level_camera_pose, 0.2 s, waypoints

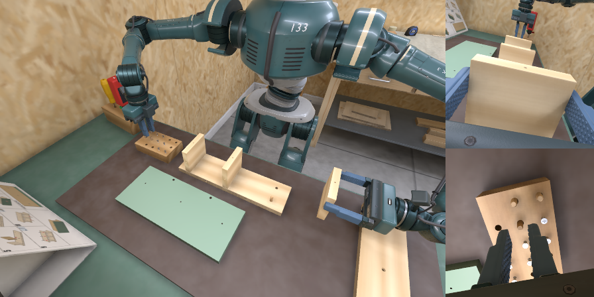R -277 487 601, 0 100 0, 48 0 88, 20. L 260 438 304, -88 1 48, 48 0 88, 100. Base. Camera 1429, -1 70 72, 100 2 0
R431622400500600500548500588020 L565609326412501548548500588100 B500500500

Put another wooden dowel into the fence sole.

R431624400 L565609326412500548548500588086
